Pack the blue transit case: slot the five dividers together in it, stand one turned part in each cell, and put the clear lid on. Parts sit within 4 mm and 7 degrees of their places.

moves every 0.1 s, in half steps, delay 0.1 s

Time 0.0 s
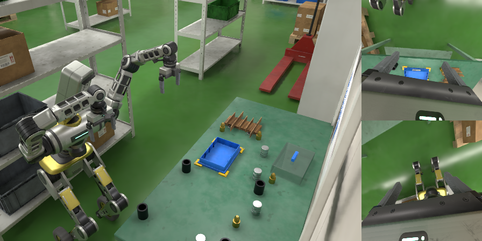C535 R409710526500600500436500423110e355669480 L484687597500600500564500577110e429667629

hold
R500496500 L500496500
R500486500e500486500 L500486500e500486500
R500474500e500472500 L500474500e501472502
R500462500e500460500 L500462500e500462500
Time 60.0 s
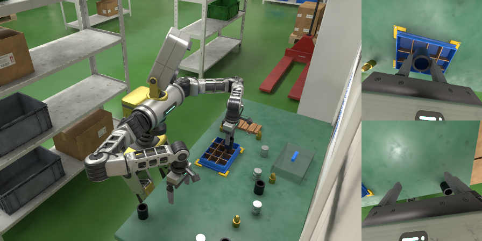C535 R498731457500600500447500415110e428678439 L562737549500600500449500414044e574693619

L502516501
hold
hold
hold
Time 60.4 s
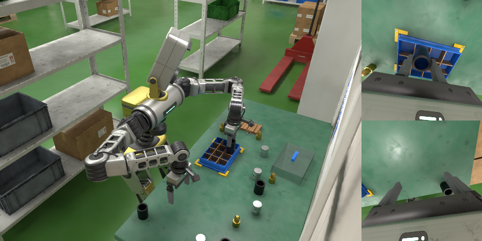C535 R498731457500600500447500415110e428678439 L564741549500600500449500414044e574695620

L498512499
L498526499e499508504
L498538501e499510502
L501542502
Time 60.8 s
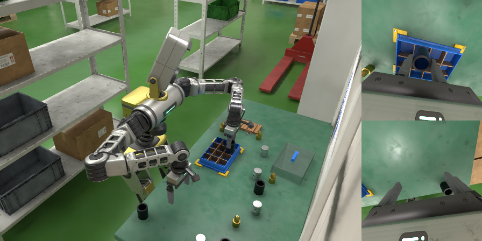C535 R498731457500600500447500415110e428678439 L563744549500600500449500414044e573696620

L500538500
L500528500
L498516501
L500504500
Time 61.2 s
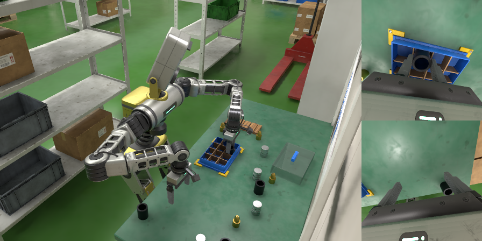C535 R498731457500600500447500415110e428678439 L563752549500600500449500414044e573699621

hold
hold
L500502500500500500517
hold
hold
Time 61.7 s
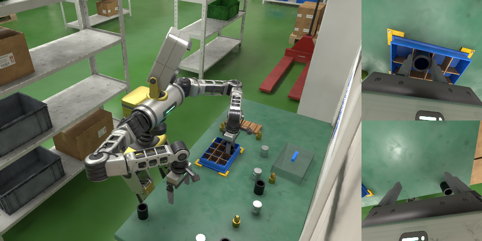C535 R498731457500600500447500415110e428678439 L563753549500600500449500414044e573699621

hold
L500484500
L499456498
L507442481
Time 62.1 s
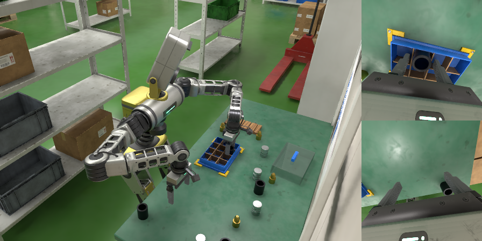C535 R497731457500600500447500415110e428678439 L563753550500600500449500414061e573699621

L521448450498500499500
L532464424497500497500
L537478412496500495500
L540490407498500492500
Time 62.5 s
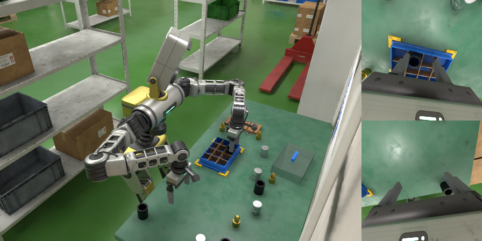C535 R498731457500600500447500415110e428678439 L567741540501600499449499414061e575695612

L541496405496500493500e496486412
L541498405496500495500
L541498405496500495500
L541502405496500493500
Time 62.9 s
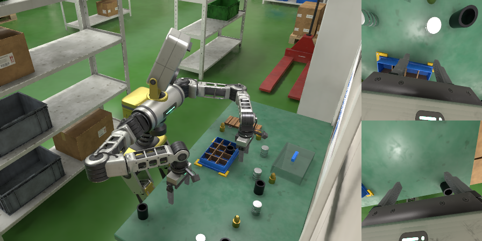C535 R497731457500600500447500415110e428679439 L576739520505600497449500414061e574692593

L540504405496500493500
L539504412496500493500
L535506419496500493500
L531510433
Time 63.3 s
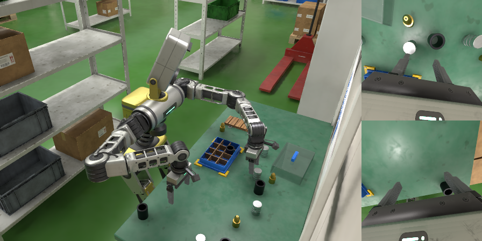C535 R498731457500600500447500415110e428679439 L585740500509599495449500414061e567691574

L524514447497500497500
L517520466497500497500
L508524485
L503520497
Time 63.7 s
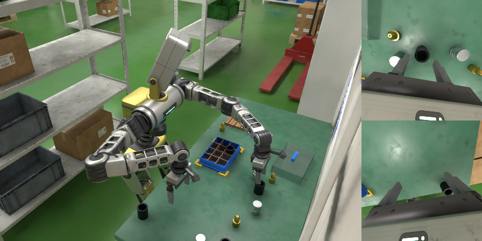C535 R497731457500600500447500415110e428679439 L590743489511599493449500414061e559692560

hold
hold
hold
L501514502
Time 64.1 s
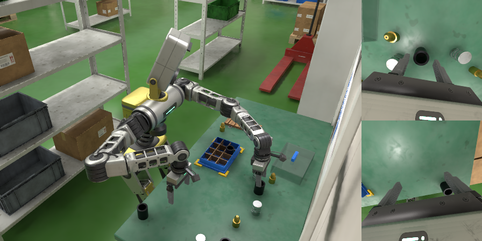C535 R498731457500600500447500415110e428679439 L590745488512599493449500414061e559693560

L501528502
L502538499
L502536499
L500524500e498506501
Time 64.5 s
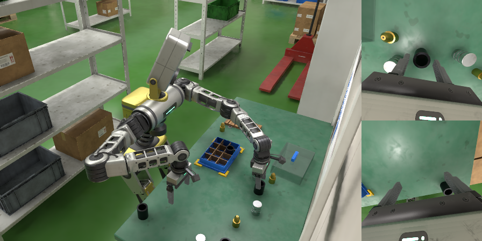C535 R498731457500600500447500415110e428679439 L590750488512599493449500414061e559696560

hold
hold
hold
L500500500500500500460
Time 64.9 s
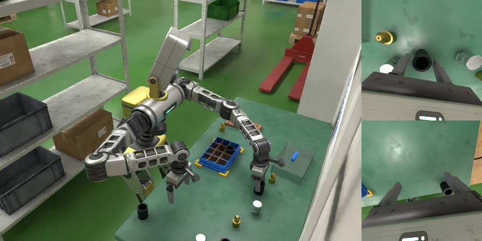C535 R497731457500600500447500415110e428678439 L590753488512599493449500414061e558697560

L500498500500500500460
L500498500500500500460
L500498500500500500490
L500494500500500500490
L500468500500500500490
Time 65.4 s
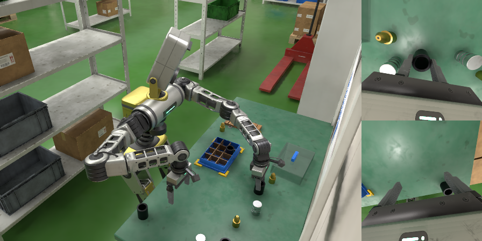C535 R498731457500600500447500415110e428678439 L590753488512599493449500414044e558697560

L499438502
L495420518499490498500
L491418540500478500500
L482440568500472500500e547472578
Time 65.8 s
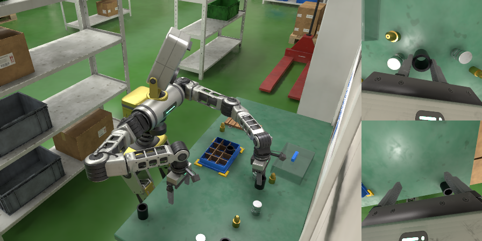C535 R497731457500600500447500415110e428678439 L590743490512599493452500412044e560692562

L476470590500468500500e552488595
L473492603501466502500e546502603
L472496606501466502500e536508598
L470498606501466502500e527508594
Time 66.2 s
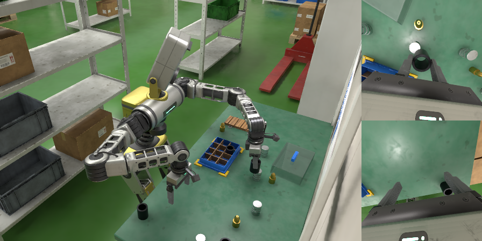C535 R498731457500600500447500415110e428678439 L585735507514599496473500404044e570689581

L470500606501466502500e519502595
L472502606502466501500
L471500604502466501500
L471500604501466502500
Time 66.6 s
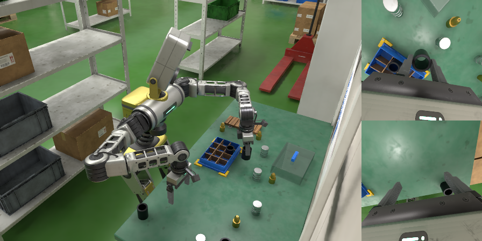C535 R498731457500600500447500415110e428678439 L579734530514599499497500400044e575690602

L471500602500466500500
L473500595500468500500
L476502584501472502500
L482512561501478502500
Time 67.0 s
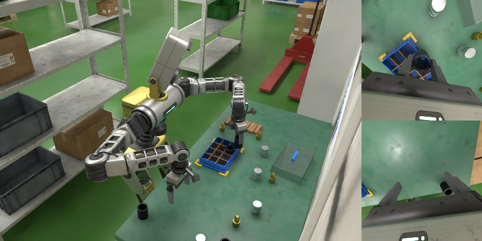C535 R498731457500600500447500415110e428678439 L573734551514599502521499402044e574691621

L490520538502484501500
L495524518
L497522505
L498514501
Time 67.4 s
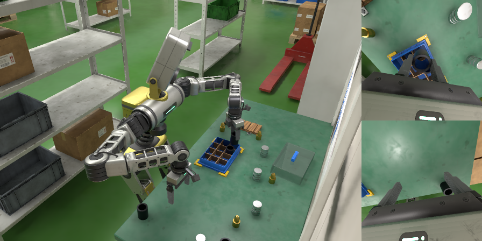C535 R498731457500600500447500415110e428678439 L570738560513599505533500406044e571693629

L500504500
hold
hold
L500512500
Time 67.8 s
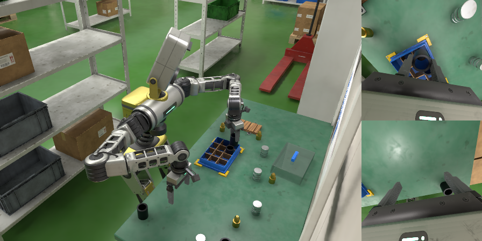C535 R498731457500600500447500415110e428678439 L570740561513599505533500406044e571694629

L502526499
L500538500
L500542500
L498538501
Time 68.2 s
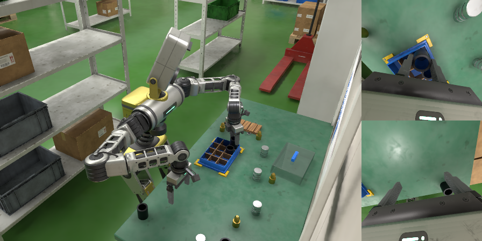C535 R498731457500600500447500415110e428678439 L570747561513599505533500406044e571696629

L500530500
L500516500
hold
hold
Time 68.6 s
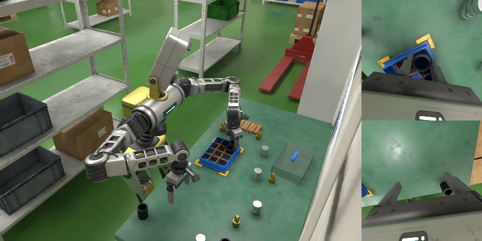C535 R498731457500600500447500415110e428678439 L570752561513599505533500406044e571699630

R500500500500500500460 L500502500500500500511
R500500500500500500460
R500500500500500500460
hold
hold
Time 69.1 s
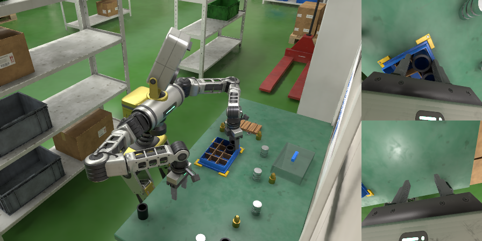C535 R498731457500600500447500415062e428678439 L570752561513599505533500406055e571699630

hold
R511502488500504500500 L500482500
R530504468500514500500 L500452500e502474501
R548508451500522500500 L512428505498500501500
R562508439500526500500 L530418518499500504500
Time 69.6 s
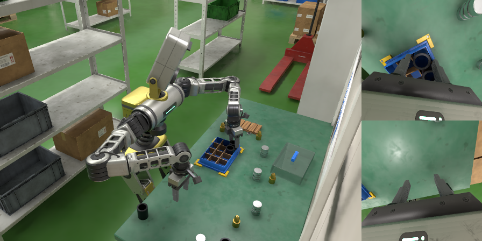C535 R500731454500600500444500417062e430677438 L570748561513599505533500406055e571697630

R568510433500530500500 L551428533498500507500
R571508430500532500500 L573446544498500507500
R571510430500532500500 L585468551498500507500
R573512429498530499500e576490505 L590484553498500507500
